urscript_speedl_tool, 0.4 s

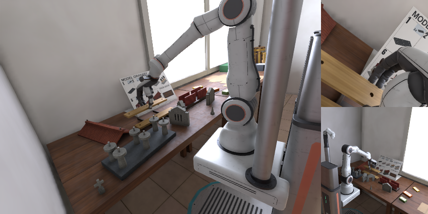R -137 350 924, -3 100 2, -69 -3 73, 50, tips 21 30 176, 33 101 178, 8 101 177, -14 58 83, -30 58 75. Base. Camera 1255, -5 38 92, 99 13 0

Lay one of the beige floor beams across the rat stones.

speedl(in_tool([0.149, -0.172, -0.066, 0.00, 0.00, -0.07]), a=5)
rq_move(189)
set_thumb([0.000, 0.000, 0.000])
set_index([0.000, 0.000, 0.000])
set_middle([0.000, 0.000, 0.000])
set_ring([0.001, 0.005, -0.006])
set_little([-0.002, 0.003, -0.004])
set_base([0.000, 0.000, 0.000])
